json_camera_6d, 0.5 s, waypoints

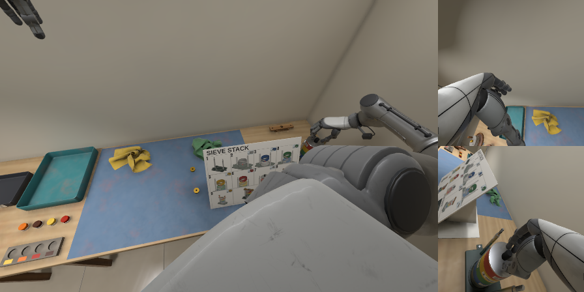R 487 -36 794, -5 58 81, -85 -45 26, 26, tips 15 30 134, 24 72 135, 7 71 135, -11 73 132. L -397 -266 353, 0 62 78, 69 57 -45, 104, tips 9 10 133, 25 -112 135, 6 -113 135, -11 -113 131. Base. Head -43 52. Camera 783, 0 -62 -79
{"right": {"position": [0.487, -0.036, 0.794], "rotation": [-0.521, 0.680, -0.516, -0.852, -0.452, 0.265], "gripper": 0.026, "thumb": [0.015, 0.030, 0.134], "index": [0.024, 0.072, 0.135], "middle": [0.007, 0.071, 0.135], "ring": [-0.011, 0.073, 0.132]}, "left": {"position": [-0.397, -0.266, 0.353], "rotation": [0.726, -0.539, 0.427, 0.687, 0.569, -0.451], "gripper": 0.104, "thumb": [0.009, 0.010, 0.133], "index": [0.025, -0.112, 0.135], "middle": [0.006, -0.113, 0.135], "ring": [-0.011, -0.113, 0.131]}, "base": [0.000, 0.000, 0.000], "head": [-0.758, 0.900]}

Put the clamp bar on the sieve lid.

{"right": {"position": [0.477, -0.094, 0.761], "rotation": [-0.625, 0.606, -0.491, -0.777, -0.538, 0.325], "gripper": 0.041, "thumb": [0.014, 0.022, 0.134], "index": [0.024, 0.079, 0.135], "middle": [0.007, 0.080, 0.135], "ring": [-0.011, 0.080, 0.132]}, "left": {"position": [-0.397, -0.265, 0.353], "rotation": [0.726, -0.539, 0.426, 0.687, 0.569, -0.451], "gripper": 0.104, "thumb": [0.009, 0.010, 0.133], "index": [0.025, -0.112, 0.135], "middle": [0.006, -0.113, 0.135], "ring": [-0.011, -0.113, 0.131]}, "base": [0.000, 0.000, 0.000], "head": [-0.757, 0.900]}
